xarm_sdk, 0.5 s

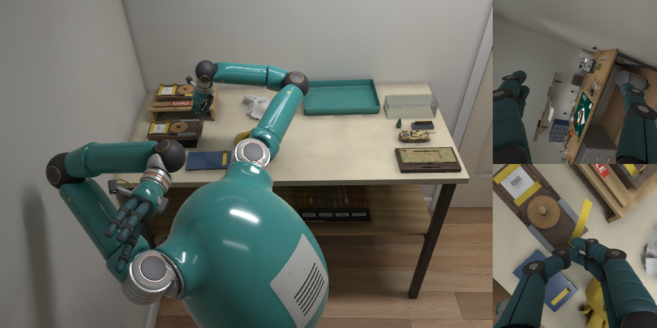R 459 -465 149, 37 -15 -92, -17 -98 9, 0, tips 0 -3 144, 12 3 146, -12 2 146. L 27 301 473, -24 96 -13, 32 -5 -95, 126, tips 0 75 145, 12 -74 147, -12 -74 147. Camera -477 577 1131, 43 -60 -68, -85 -53 -7
right.set_servo_cartesian([459.1, -464.7, 149.1, 174.1, -22.9, -7.3])
right.set_gripper_position(0)
right.move_thumb(0.0, -2.6, 143.8)
right.move_index(11.5, 3.4, 146.0)
right.move_middle(-11.5, 2.1, 145.5)
left.set_servo_cartesian([27.1, 301.2, 473.4, -97.8, -17.4, 16.6])
left.set_gripper_position(850)
left.move_thumb(0.0, 75.1, 145.4)
left.move_index(11.5, -74.1, 146.5)
left.move_middle(-11.5, -74.1, 146.5)

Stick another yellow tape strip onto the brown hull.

right.set_servo_cartesian([482.0, -482.4, 137.8, 158.2, -9.9, 38.4])
right.set_gripper_position(2)
right.move_thumb(0.0, 9.0, 137.4)
right.move_index(11.5, -6.7, 140.9)
right.move_middle(-11.5, -7.1, 140.8)
left.set_servo_cartesian([27.2, 301.4, 473.4, -97.8, -17.4, 16.7])
